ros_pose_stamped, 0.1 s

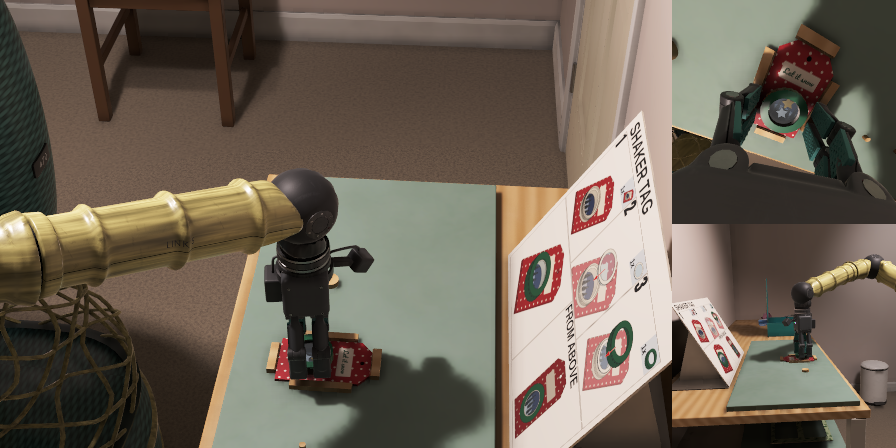R 684 -335 47, 0 0 -100, 19 -98 0, 67. Camera 896 -1305 1092, -13 75 -65, 99 15 -3
pose: {position: {x: 0.6836, y: -0.3349, z: 0.0469}, orientation: {x: -0.995, y: -0.097, z: -0.001, w: 0.000}}
gripper: {position: 0.0668}

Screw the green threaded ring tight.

pose: {position: {x: 0.6841, y: -0.3343, z: 0.0468}, orientation: {x: -0.992, y: -0.124, z: -0.001, w: 0.000}}
